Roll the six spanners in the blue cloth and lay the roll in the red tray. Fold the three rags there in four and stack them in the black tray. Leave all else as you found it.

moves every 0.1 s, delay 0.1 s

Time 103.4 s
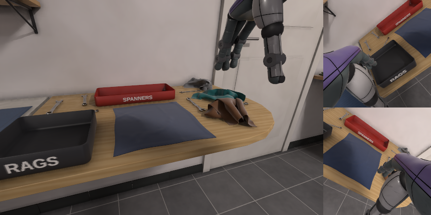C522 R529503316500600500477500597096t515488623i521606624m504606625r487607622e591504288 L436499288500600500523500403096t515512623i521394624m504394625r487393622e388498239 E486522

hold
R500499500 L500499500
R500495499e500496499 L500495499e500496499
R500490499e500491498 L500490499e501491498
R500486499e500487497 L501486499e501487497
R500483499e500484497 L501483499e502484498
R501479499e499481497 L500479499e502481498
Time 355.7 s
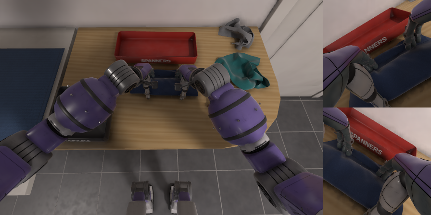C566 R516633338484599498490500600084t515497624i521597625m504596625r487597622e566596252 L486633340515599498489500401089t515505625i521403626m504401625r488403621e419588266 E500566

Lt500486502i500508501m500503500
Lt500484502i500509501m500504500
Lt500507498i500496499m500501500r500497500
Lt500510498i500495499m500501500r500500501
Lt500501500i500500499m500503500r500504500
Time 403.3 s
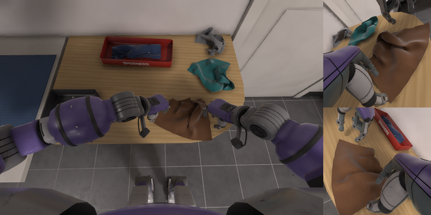C566 R544639305501600499441502581026t515518625i515575625m506543574r490540566e605573231 L495644312499600499422498438026t515482624i515425625m507457574r490460566e408583269 E500566

R498501496500498500500 L502501500500504500500
R496503492500497500500 L504501500500507500500
R495507488500495501500 L505502500500512500500
R494510487500494501500 L506504500499516500500
R495514488500493500500 L506505500500518500500
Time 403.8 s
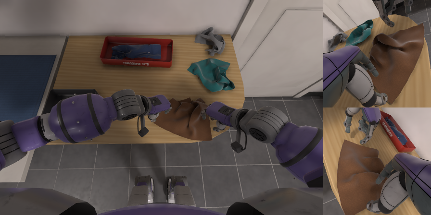C566 R542641301501600499436501577026t515518625i515575625m506543574r490540566e605572230 L497645312498600499414498449026t515482624i515425625m507457574r490460566e409581274 E500566

R497516491499493500500 L504507500500517500500
R498519495499495500500 L502511500500512500500
R499520499500497500500 L500514501500506500500
R500519500 L500515500
R500515500 L500513500
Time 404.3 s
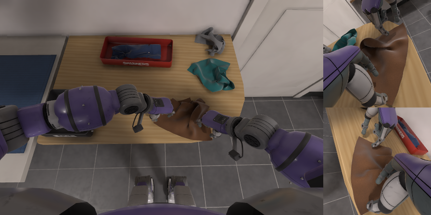C566 R540650298501600498430502571026t515518625i515575625m506543574r490540566e604574231 L498650312498600500405498469026t515482624i515425625m507457574r490460566e411579279 E500566

R500509500 L500509499
hold
R500500500
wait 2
R500501500 L500501500
R500503500 L500503500
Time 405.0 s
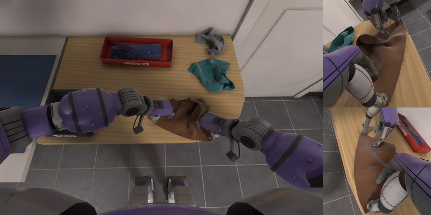C566 R540653298501600498430502571026t515518625i515575625m506543574r490540566e603575231 L498653312498600500405498469026t515482624i515425625m507457574r490460566e411580279 E500566

R500504500 L500504500
R500504500 L500504500
R500504500 L499505500
R500505499
R501505499 L499504499499500501500
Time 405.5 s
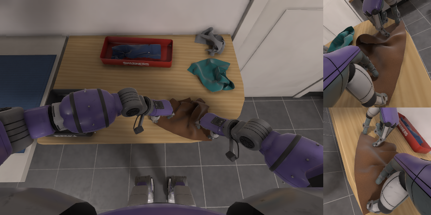C566 R540654298501600499430501571026t515518625i515574625m506543574r490540566e603576232 L498654312499600500405499469026t515482624i515426625m507457574r490460566e412580279 E500566

R501505499 Li500498501
hold
L498504500
Ri500502501 Li500497501
Rt501501500
R501504499i499502501 L498504500500500501500
Rt501502499 L498504500500500500500i500497500
R501503499i499503500 L499504500500500500500i500496500
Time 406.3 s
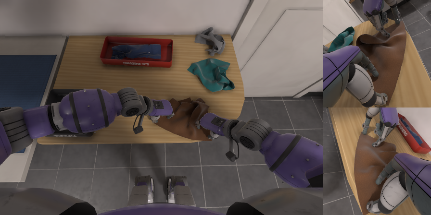C566 R540654298500600499430501571026t515518625i515574626m506543574r490540566e603575232 L498654312500600500405500469026t515482624i515426626m507457574r490460566e411580278 E500566

Ri500503500 L499503500
hold
Rt500499501 Lt500500501
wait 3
Rt500503500i500498500 Lt500497500i500502500
R500503501t500509500i500492500 L500503500t500491500i500509500
R499503501t499512500i500488500 L501504500t500487500i500512500
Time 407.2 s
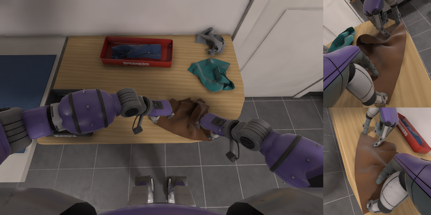C566 R540654298501600499430501571024t515520625i515575625m506543574r490540566e603576232 L498654312500600500405500469025t515480625i515425625m507457574r490460566e411580278 E500566

R499504501t500512500i501488500 L501504500t500487500i500513500
R499504500t500502499i500498499 L501504500t501492498i501508498
R500504500t501516495i502485495m500500498r500500498 L501504500t502479493i503521493m500500497r500500498
R499504500t503528489i504473489m500500497r500500497 L501503500t504469486i506530486r500500497
R498502501t504533485i506470486m500500497r500500497 L502502501t503472487i505527487m500500497r500500497
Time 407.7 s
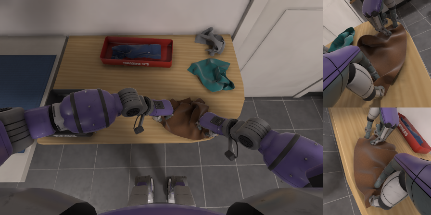C566 R540655299501600498430502571000t515537622i517557623m506543573r490540565e602576232 L499655312500600500405500469000t516460622i517445622m507457573r490460565e412580278 E500566

R498501501t503524489i501478489m500500497r500500497 L502502501i505524488m500500497r500500497
R499502501i498481490m500500497r500500497 Lm500500497r500500497
R499503502t506524488i503478488m500500497r500500497 L501503500i505524487m500500497r500500497
R499504502i504477488m500500497r500500497 L502504501t503477489i504522489m500500497r500500497
R499504501t506522490i504479490m500500497r500501497 L502504501t503480492i504519492m500500497r500499497
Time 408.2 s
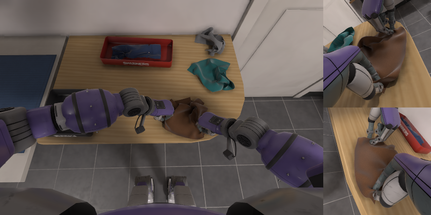C566 R539655300501600499430502571000t512542621i517554622m506544568r490540560e601577233 L500655313500600500405500469000t516460622i517445623m507456568r490460559e413581279 E500566

R499504501t506519492i503481492m500500497r500501497 L502504500t502483494i503516494m500500497
R499504501t505517493i502484493m500500497 L502504500t502485495i503514495m500500497r500499498
Rt505514495i502487495r500501498 L501504500t501488496i502510496r500499499
Rt503510497i497492497m500501498 Lt500492498i499507498m500499498
Rt503504500i493499500r500501499 Lt500495499i499504499r500499499
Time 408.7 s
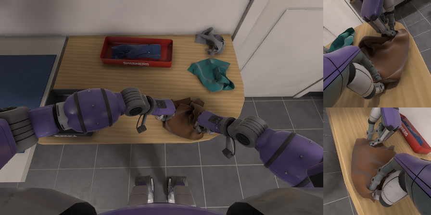C566 R538655300501600499430501571000t511543621i521551623m506544564r490542556e601578233 L501654313500600500405500469000t516461623i518446624m507456564r490458556e414581279 E500566

Rt506502501i498499500m500501499r500501500 Lt500497499i499502499m500499500r500499500
Rt507500501i499502501 Lt500498500i499500500m500500502r500500501
R502504500t507504500i500498500m500500502r500500502 Lt500495499i500503499m500500503r500501503
R501503500t507509497i501492497 L499503500t501490497i501508497
Rt507513496i501489496m500500501r500500501 Lt501486495i502513495m499500500r499500500
